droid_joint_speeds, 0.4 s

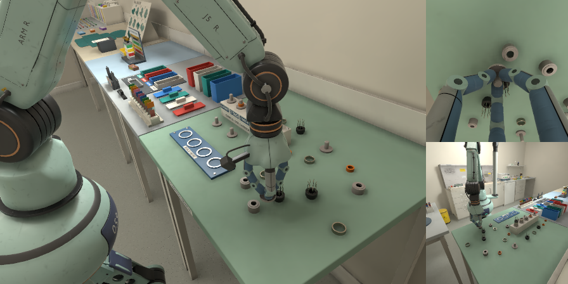R joints 15 25 112 3 36 -95, 428 -122 63, 1 -1 -100, 22 98 0, 7, tips 0 -10 146, 11 6 147, -10 6 147. Torso joints 277. Base. Camera 259 -559 497, 13 83 -54, 97 -22 -11

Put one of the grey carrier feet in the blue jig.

[-0.50, -0.25, 0.40, -0.11, -0.17, 0.58, 1.00, 0.000, 0.000, 0.000, 0.000, 0.000, 0.000, 0.000, 0.000, 0.000, 0.000, 0.000, 0.000, 0.000]
